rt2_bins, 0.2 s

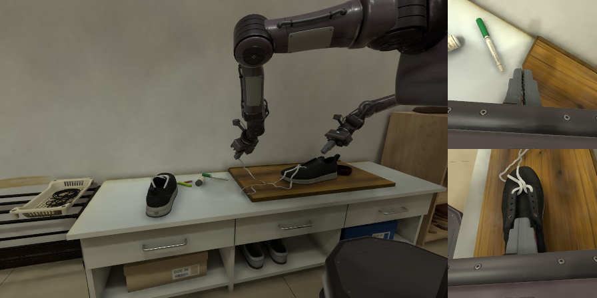R 491 -4 556, -6 76 -64, 100 7 0, 0. L 564 404 531, 63 12 -76, 37 -92 16, 2. Base. Camera -331 704 808, 94 -25 -25, -25 -97 2

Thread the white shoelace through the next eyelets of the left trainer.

0 128 128 128 128 128 128 254 123 153 154 105 136 150 248 128 128 128
